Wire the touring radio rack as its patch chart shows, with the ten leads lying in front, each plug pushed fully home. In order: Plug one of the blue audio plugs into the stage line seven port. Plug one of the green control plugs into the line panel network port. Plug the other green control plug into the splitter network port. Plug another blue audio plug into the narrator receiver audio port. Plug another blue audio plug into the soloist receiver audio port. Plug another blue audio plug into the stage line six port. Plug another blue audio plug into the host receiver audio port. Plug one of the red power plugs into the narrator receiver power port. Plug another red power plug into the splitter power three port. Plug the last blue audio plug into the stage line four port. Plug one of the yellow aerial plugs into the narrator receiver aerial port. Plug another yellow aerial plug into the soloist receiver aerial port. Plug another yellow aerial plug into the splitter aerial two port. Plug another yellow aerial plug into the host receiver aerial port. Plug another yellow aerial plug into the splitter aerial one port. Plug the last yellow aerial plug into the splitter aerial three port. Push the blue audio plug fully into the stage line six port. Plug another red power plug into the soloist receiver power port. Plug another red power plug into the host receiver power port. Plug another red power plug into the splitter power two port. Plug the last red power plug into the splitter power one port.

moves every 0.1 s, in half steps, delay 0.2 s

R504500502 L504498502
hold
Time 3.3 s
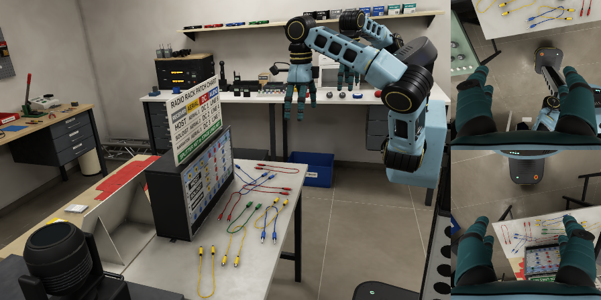C522 R612567562500600500450500413112t519434631i519566631m481566631r481434631e668544605 L552565486500600500550500587112t519566631i519434631m481434631r481566631e609548451

hold
hold
R504498500
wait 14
R504496502 L504494500
R504486502e500486500 L504484500e500486500
R503470499e500470500 L504470500e500470500
R503454499e498454499 L504454502e500454500
R504440500e496448498 L504440500e498446504
R504436502e497446496 L504434500e496444507
R504440502e497446496 L504438502e497446505
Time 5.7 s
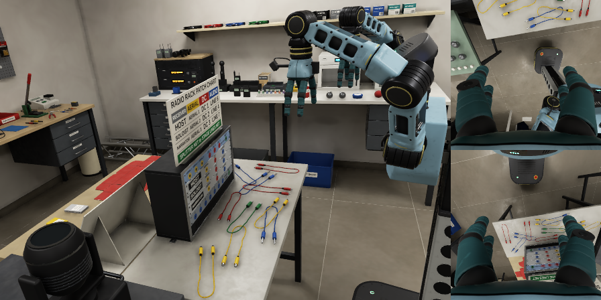C522 R612562562500600500450500413112t519434631i519566631m481566631r481434631e668537604 L552560486500600500550500587112t519566631i519434631m481434631r481566631e609541452

R504446502e498448499 L504444502e498448504
R504448500e500450500 L502448501e499448502
R504448500e499450502 L503448499e500448500
R504446500e500448500 L504446500e499448502
R504448502e499448502 L504448500e498448499
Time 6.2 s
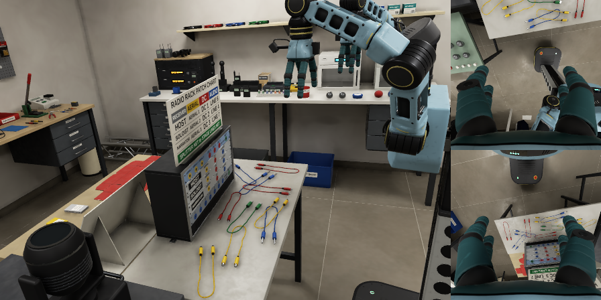C522 R612549562500600500450500413112t519434631i519566631m481566631r481434631e668526604 L552547486500600500550500587112t519566631i519434631m481434631r481566631e609530452

R504448502e500448500 L504446502e498448499
R504448502e499448502 L504446502e498448499
R504450502e501448503 L504450502e501448498
R504460500e502448505 L504458500e501450494
R504474500e502464505 L504474500e501466494
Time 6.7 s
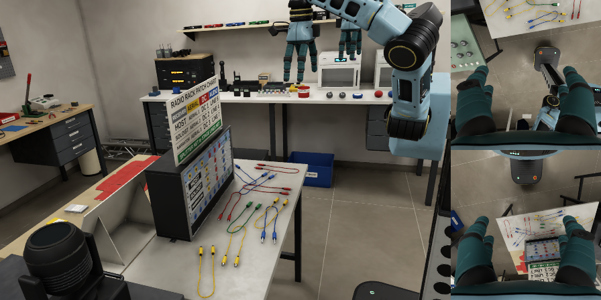C522 R612538562500600500450500413112t519434631i519566631m481566631r481434631e667515604 L552536486500600500550500587112t519566631i519434631m481434631r481566631e609519452

Re501482503
hold
hold
hold
L505498498500496500500
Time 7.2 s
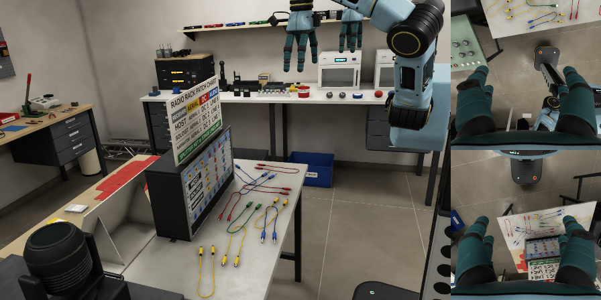C522 R612534562500600500450500414112t519434631i519566631m481566631r481434631e668510605 L552532485500600500550500587112t519566631i519434631m481434631r481566631e609514451

L505504491498488499500
L505510478498478499500
L505520466496464498500e505510478
L505528453495452497500e506516469
L506538442491438495500e506522460
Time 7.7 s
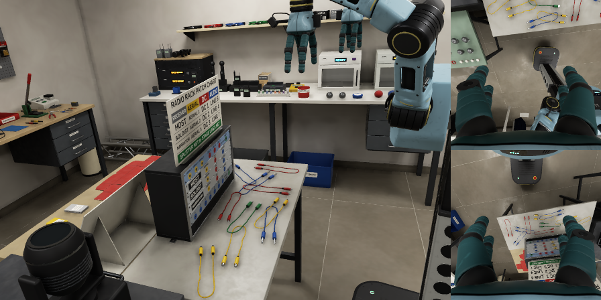C522 R612534562500600500450500413112t519434631i519566631m481566631r481434631e668510605 L552533483501600500543500590112t519566631i519434631m481434631r481566631e610515449

L509548434489428494500e510526456
L513560430487418495500e511532451
L516570429486410497500e511540447
L519580431484404496500e510546444
L522590435480400496500e508552443
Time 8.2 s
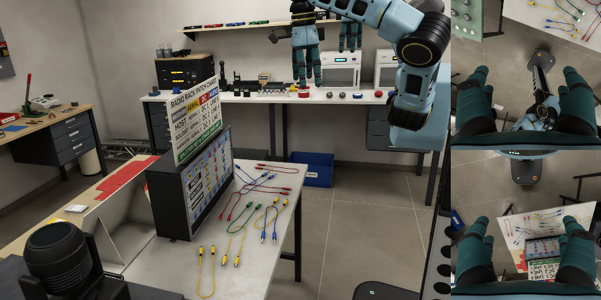C522 R612534562500600500450500413112t519434631i519566631m481566631r481434631e668510605 L553544470506600495494505600112t519566631i519434631m481434631r481566631e612521439

L523600442477396497500e503558445
L525608454473394499500e498566444
L524616468474396502500e493574446
L521628486475398504500e484584450
L510648510482400504500e466602454
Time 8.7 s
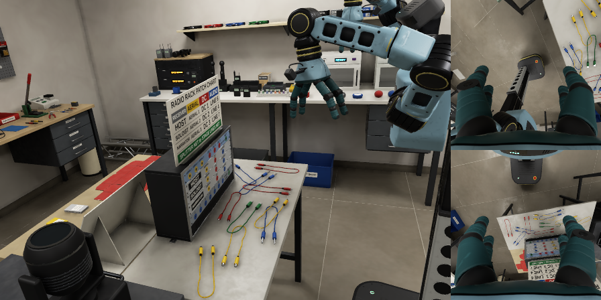C522 R612534562500600500450500413112t519434631i519566631m481566631r481434631e668510605 L557565457515598488427519566112t519566631i519434631m481434631r481566631e613534427

L496676553494402499500e440624463
L490694602506412494500e415642481
L496694650509424491500e396642507
L515674686505436491500e386626534
L539646705499446493500e383608560
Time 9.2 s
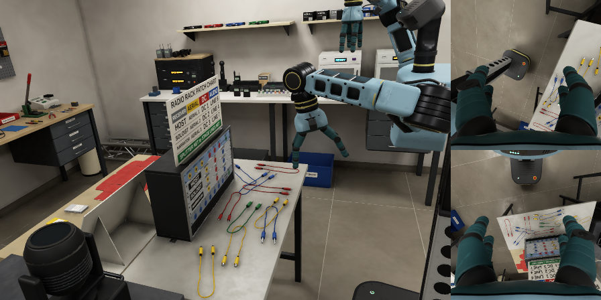C522 R612534562500600500450500413112t519434631i519566631m481566631r481434631e668510605 L558600465524597494403524501112t519566631i519434631m481434631r481566631e600561420

Re500498500 L564620705494454494500e388580580
L585598692491460500500e396556596
L594578667485466506500e404528605
L599566636484472509500e417508607
L597558605483476514500e430492603
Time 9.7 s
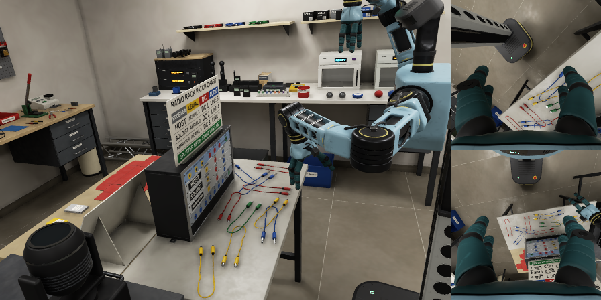C522 R612534563500600500450500414112t519434631i519566631m481566631r481434631e668510605 L568630507529596500410527465112t519566631i519434631m481434631r481566631e576578438

L590552574484478516500e445476597
L577548551484480516500e456470590
L563542530485484515500e466468579
L549538515488486514500e478468570
L534532505489490512500e484472555
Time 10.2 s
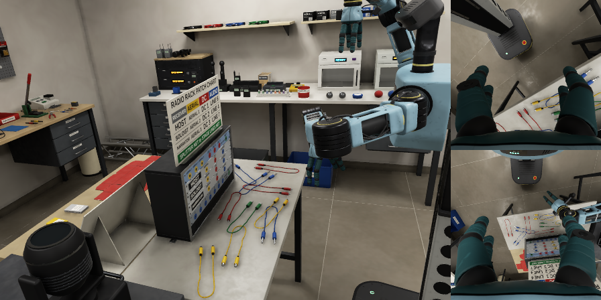C522 R612534562500600500450500413112t519434631i519566631m481566631r481434631e668510605 L586642526519598490416511447112t519566631i519434631m481434631r481566631e563574459

L523524499493492510500e491476545
L515516497493494508500e494486528
L510508499e497488519
Le499496511
hold
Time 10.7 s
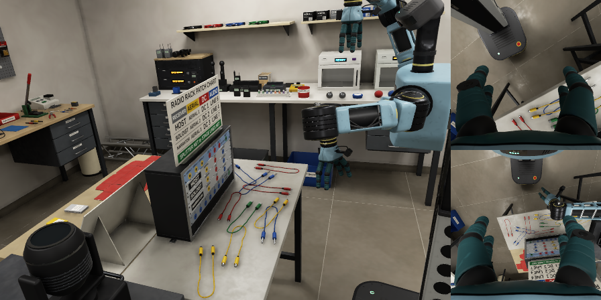C522 R612534562500600500450500413112t519434631i519566631m481566631r481434631e668510605 L592648527512598484419501441112t519566631i519434631m481434631r481566631e561570468

hold
hold
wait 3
L504498500
hold
hold
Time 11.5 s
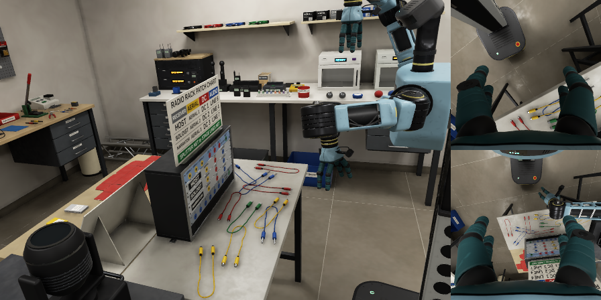C522 R612534562500600500450500413112t519434631i519566631m481566631r481434631e668509605 L592649527512598484419500441112t519566631i519434631m481434631r481566631e561569469

hold
R503518506t500504500i500496500m500496500r500504500e494512515 Lt500495500i500505500m500505500r500495500
R503540511t500512500i500488500m500488500r500512500e490522535 Lt500488500i500512500m500512500r500488500
R503568520500498500500t500512500e483536561 Lt500488500i500512500m500512500r500488500
R504586525499496502500t500511500i500489500m500489500r500511500 Lt500489500i500511500m500511500r500489500
R506602531501492503500t500511500i500490500m500490500r500510500 Lt500489500i500511500m500511500r500489500
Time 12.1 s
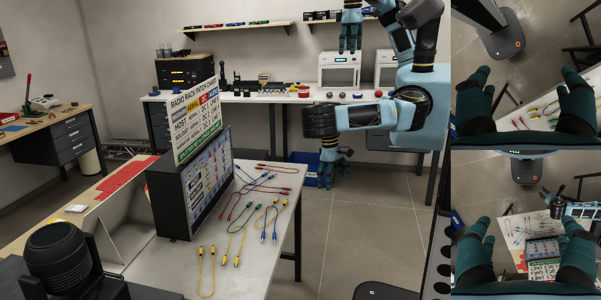C522 R612538563500600500450500413100t519442632i519559632m481559632r481441632e667512610 L592649527512598484419500441100t519558631i519441631m481441632r481559631e561570468

R506608531501490503500t500511495i500489498m500489498r500511498 Lt500489495i500511497m500511497r500489497
R507610529501488503500t500511491i500489494m500489494r500511494e507534554 Lt500489489i500511492m500511492r500489492
R507610529501488503500t500517482i500488487m500488487r500512487e507534549 Lt500483483i500514486m500514486r500486486
R506612531501486503500t500514485i500484483m500484483r500516483e506534547 Lt500486485i500516483m500516483r500484483
R505612532501486503500t500511488i500487485m500487485r500513485e503536545 Lt500489489i500513486m500513486r500487486
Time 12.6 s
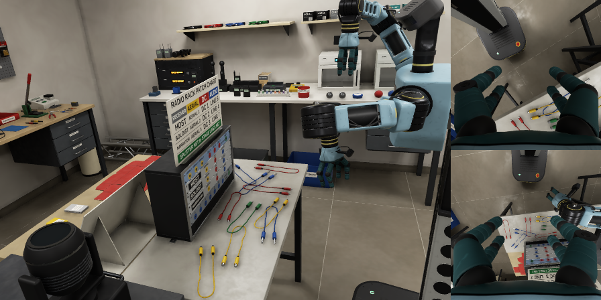C522 R613560570498600500456500410066t519460625i519542628m481542628r481458628e667520623 L592648527512598484419500441065t519539624i519458627m481458627r481542627e561570468

R505612532501484503500t500508493i500490489m500490489r500510489e500536541 Lt500492494i500509490m500509490r500491490
R505612532503484504500t500508496i500492493m500492493r500508493e500538538 Lt500492496i500508494m500508494r500492494
R506612531503484504500t500503498i500492496m500492496r500508496e498538538 Lt500495498i500509497m500509497r500491497
R506612531503484504500t500501500i500498500m500498500r500502500e497540535 Lt500495500i500503499m500503499r500497499
R506610531500484504500t500506498i500495497m500495497r500505497e496540532 Lt500499500i500501499m500501499r500499499
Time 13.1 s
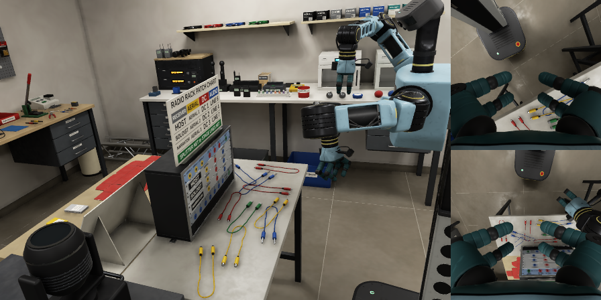C522 R613585577496600501466500406030t519478609i519525610m481525610r481475610e668528632 L592649527512598484419500441029t519521609i519476610m481476610r481524610e561570468

R506610531500484504500t500504501i500496500m500496500r500504500e494542531 Lt500496498i500505497m500505497r500495497
R505610532500484504500t500504497i500491495m500491495r500509495e492542527 Lt500499500i500503500m500503500r500497500
R505612532503484504500t500500501i500498501m500498501r500502501e488542526 Lt500497499i500505498m500505498r500495498
R506612531503486504500i500500501m500500501r500500501e488544523 Lt500501501i500499501m500499501r500501501
R504612530502486505500e485544519 Li500500501m500500501r500500501
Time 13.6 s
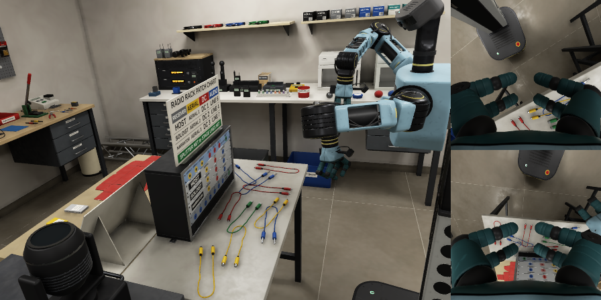C522 R613609584493600501477499403018t519483607i519517607m481517607r481483607e666537639 L592648527512598484419500441020t519517608i519482608m481482608r481518608e561570468

R504610530500488504500e485546519 Lt500501501
R504610530500488504500e482546516
R504606530501490503500e482554517
R504600527503492504500e486568522
R503582524e496572525
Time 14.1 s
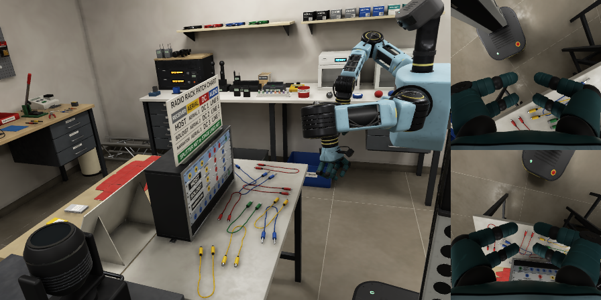C522 R614634590491600500487499401020t519482609i519518609m481518609r481482609e663547643 L592648527512598484419500441020t519518609i519482609m481482609r481518609e561570468

R502562517e500566521
R502540513e502546513
R501524507
R501512503
R502506501
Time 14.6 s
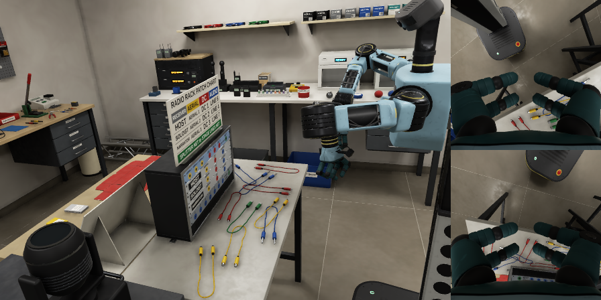C522 R614649594490600501490500401020t519482609i519518609m481518609r481482609e662559647 L592648527512598484419500441020t519518609i519482609m481482609r481518609e561570468

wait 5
R503498499
hold
hold
B502500500
B507502502
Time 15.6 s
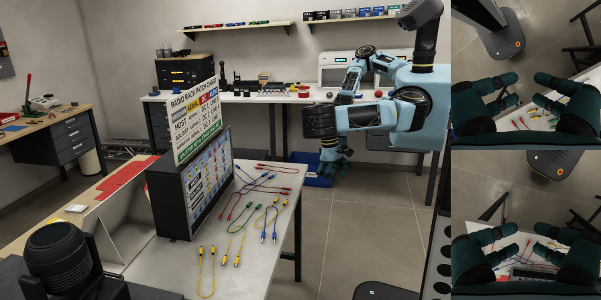C522 R614650595490599501490500401020t519482609i519518609m481518609r481482609e662559647 L592648527512598484419500441020t519518609i519482609m481482609r481518609e561570468

R501500498 B515504504
B523505506
B531506508
B538508510
B544510511
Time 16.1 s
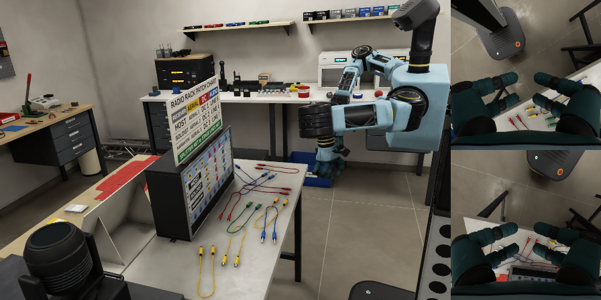C522 R607650596490599501491500400020t519482609i519518609m481518609r481482609e651559649 L586648528512598484420500440020t519518609i519482609m481482609r481518609e553570470

B548512512
B552512513
B555512514
B556513514
B556513514
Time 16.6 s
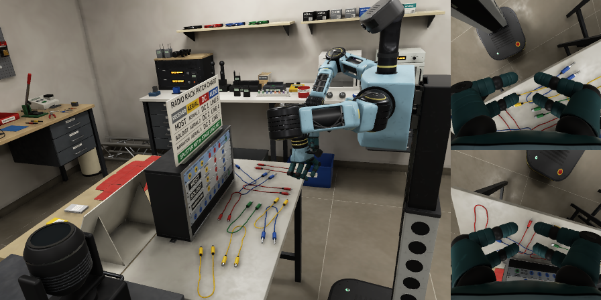C522 R578650600490599500495500400020t519482609i519518609m481518609r481482609e620559656 L561648532513598485423500436020t519518609i519482609m481482609r481518609e530570472

B555513514
B553512513
B549511512
B545510511
B539509510
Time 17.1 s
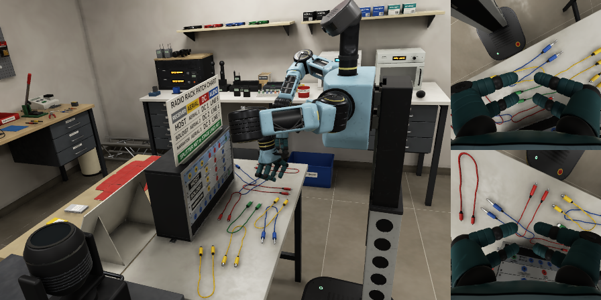C522 R546650604490599500500500400020t519482609i519518609m481518609r481482609e585559661 L531649535514598485426500433020t519518609i519482609m481482609r481518609e504570473

B532507508
B525506507
B518504505
B510502502
hold
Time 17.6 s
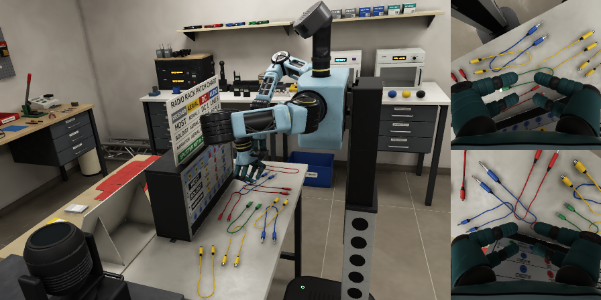C522 R526650605490599500504500400020t519482609i519518609m481518609r481482609e566559663 L514649535514598486428500430020t519518609i519482609m481482609r481518609e490570472

hold
hold
hold
hold
R510510510e513518509
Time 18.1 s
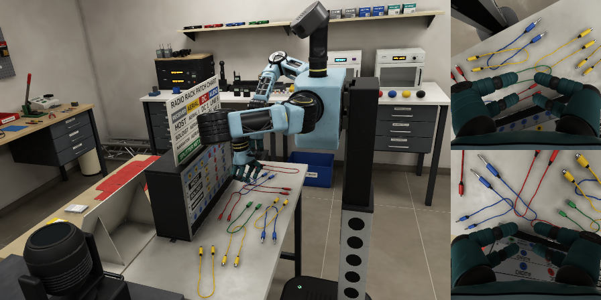C522 R525650605490599500504500400020t519482609i519518609m481518609r481482609e565559664 L513648535514598486428500430020t519518609i519482609m481482609r481518609e489570473

R525522521500506500500e531534523
R543534530500532500500e546558532
R548542533499564497500e546560529
R546542532500592496500
R538540525498610495500
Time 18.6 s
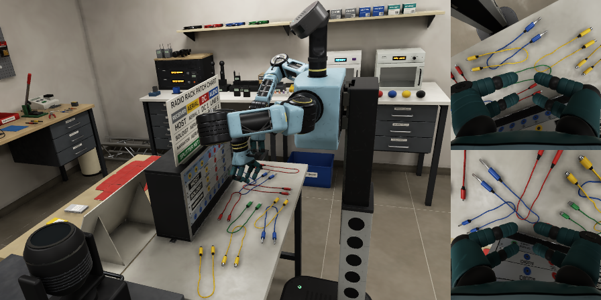C522 R529654609490600500494500400020t519482609i519518609m481518609r481482609e571567668 L512648535514598486429500430020t519518609i519482609m481482609r481518609e489570473

R530536521498620495500
R524532518497624496500
R522530519497624496500e519526508
R520528522496624498500e520524504
R518530526496624500500e528524506
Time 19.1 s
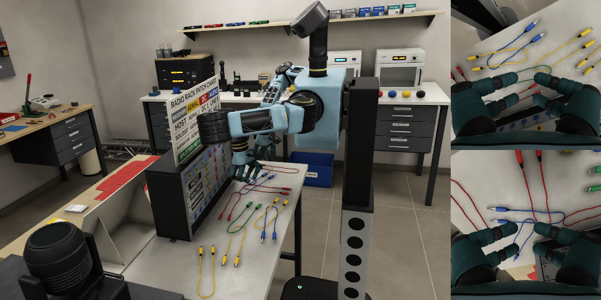C522 R536662614496600505422500437020t519482609i519518609m481518609r481482609e576575670 L512649536514598486429500430020t519518609i519482609m481482609r481518609e489570473

R516530529496624500500e536524508
R519532533493622501500e547522510
R520534538495620502500e552518510
R526536544495612502500e559516509
R530538546496596503500e556514506
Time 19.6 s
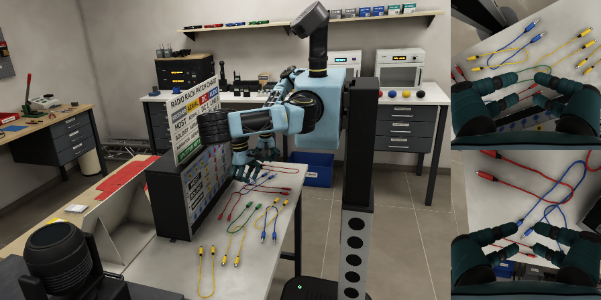C522 R539669620501600502403500524020t519482609i519518609m481518609r481482609e584580672 L512648536514598486429500430020t519518609i519482609m481482609r481518609e489570473

R533536543499564502500
R531530535
R526522523500510500500
R516514513
R511506506
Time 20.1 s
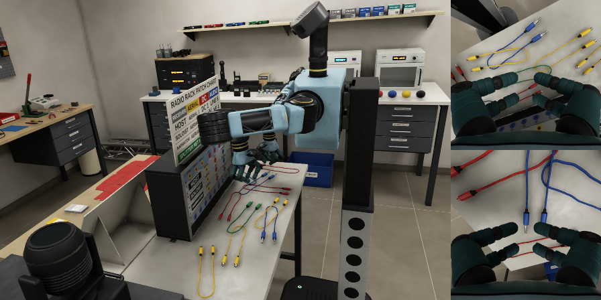C522 R545676629500600500429500570020t519482609i519518609m481518609r481482609e595582673 L512648536514598486429500430020t519518609i519482609m481482609r481518609e489570473

R505502503
hold
hold
hold
R493518492
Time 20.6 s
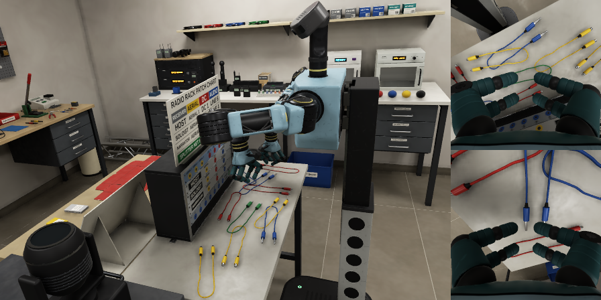C522 R547678631500600500429500570020t519482609i519518609m481518609r481482609e596582673 L512648536514598486428500430020t519518609i519482609m481482609r481518609e489570473

R484540482502502501500
R472568471
R466584466
R471580470500502500500e427544476
R481564481499502502500e450534479
R492542489
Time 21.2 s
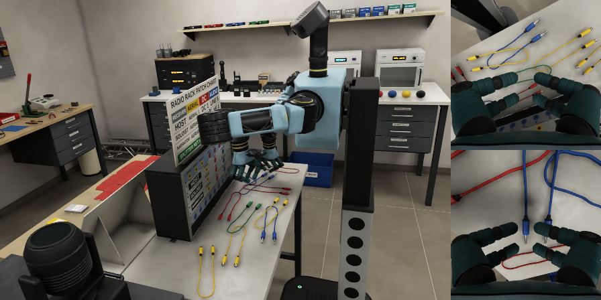C522 R542690627500600500430500571020t519482609i519518609m481518609r481482609e583590670 L512648536514598486428500430020t519518609i519482609m481482609r481518609e489570473

R500526496
R503516499
R503510499
R500508500
R500508500
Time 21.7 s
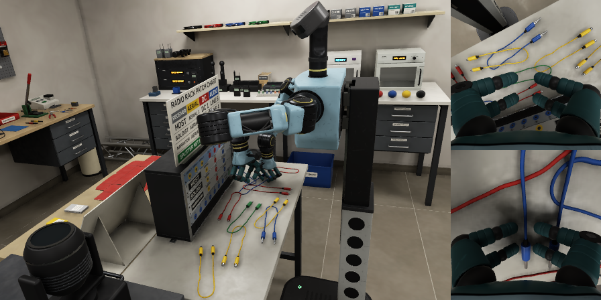C522 R540698625500600500430500572020t519482609i519518609m481518609r481482609e579593668 L513648536514598486428500430020t519518609i519482609m481482609r481518609e489570473

hold
Rt500499501
hold
hold
Rt500504501i500496501m500496501r500504501
hold
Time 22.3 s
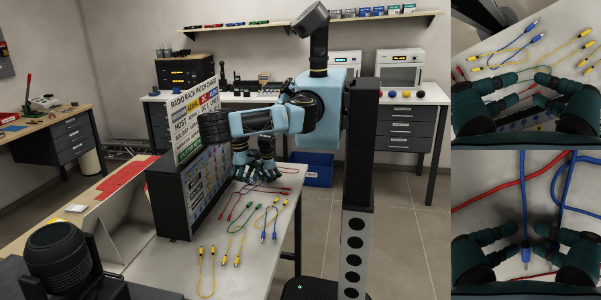C522 R540698625500600500430500572019t519482608i519518608m481518608r481482608e579593668 L513648535514598486428500430020t519518609i519482609m481482609r481518609e489570473

Rt500504501i500496501m500496501r500504501
Rt500504501i500496501m500496501r500504501
Rt500504501i500496501m500501501r500499501
Rt500505500i500495500
Rt500505500i500495500
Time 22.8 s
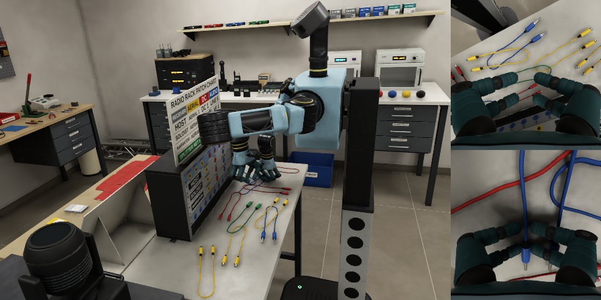C522 R540698625500600500430500572007t519489609i519512609m481514609r481486609e579593668 L512648535514598486428500430020t519518609i519482609m481482609r481518609e489570473

Rt500504501i500496501
Rt500504501i500496501
Rt500500501i500500501m500500501
Rt500505496i500492494m500491495r500508495
Rt500510491i500485487m500484488r500516488
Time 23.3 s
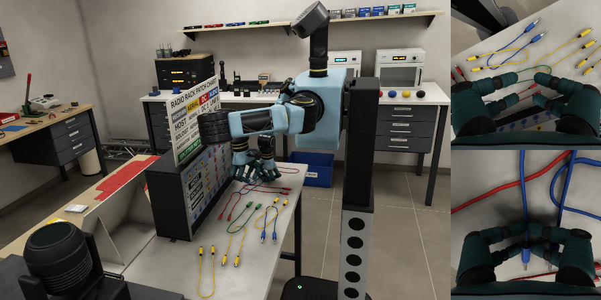C522 R540698625499600500430500572000t519493609i519509609m481515609r481485609e579593668 L513648535514598486428500430020t519518609i519482609m481482609r481518609e489570473

Rt500513488i500481481m500480483r500520483
Rt500512490i500482484m500482485r500518485
R504496500
R505484498
R503462499
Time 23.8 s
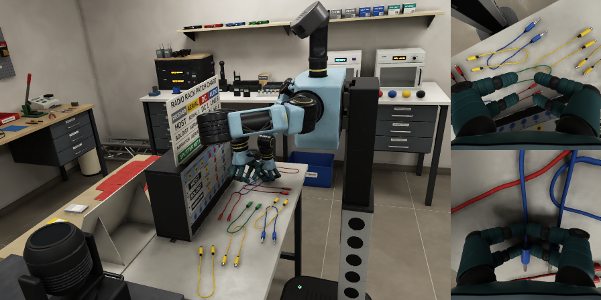C522 R540698625500600500430500572000t519495607i519506607m481512607r481488607e579593668 L512648536514598486428500430020t519518609i519482609m481482609r481518609e489570473

R501438498
R496406498
R492376498500496500500e532442520
R488352498501484498500
R484340496501466498500
